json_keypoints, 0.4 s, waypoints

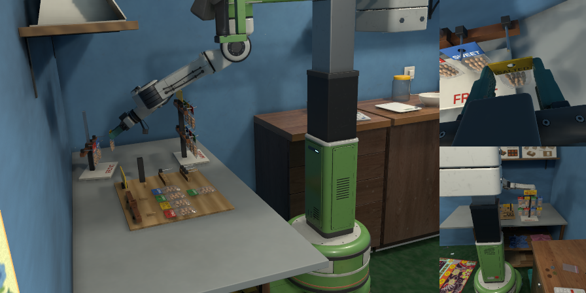R 788 -497 948, 79 -22 -58, -27 -96 0, 52. Base. Camera 899 1549 1459, -29 -91 -29, -95 31 -6
{"arm": {"points": [693.7, -470.4, 1017.4, 797.6, -461.9, 948.1, 778.6, -531.1, 948.2]}, "base": [0.0, 0.0, 0.000]}

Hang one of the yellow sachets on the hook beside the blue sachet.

{"arm": {"points": [701.4, -472.0, 1013.5, 805.2, -464.3, 944.1, 786.4, -532.0, 944.1]}, "base": [0.3, 0.0, 0.000]}
